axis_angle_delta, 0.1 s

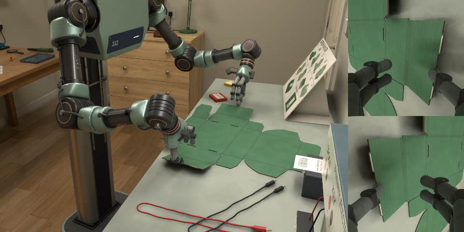R 505 -243 66, 0 63 -77, 1 77 63, 51, tips 0 -41 147, 12 28 146, -12 28 147. L 505 240 64, 0 -64 -77, 0 77 -64, 52, tips 0 41 147, 12 -28 147, -12 -28 146. Base. Camera 925 -1102 601, -43 81 -41, 88 47 0

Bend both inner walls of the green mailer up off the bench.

right position: -0.1 2.9 2.5; rotation: 0.99 0.00 0.12 1.4; gripper: 3.5; thumb: 0.0 1.7 -0.2; index: 0.0 0.0 0.0; middle: 0.0 0.0 0.0
left position: 0.0 -3.0 2.4; rotation: -0.99 -0.03 -0.14 1.5; gripper: 3.7; thumb: 0.0 -1.6 -0.2; index: 0.0 0.0 0.0; middle: 0.0 -0.1 0.1
base: 0.0 0.0 0.0
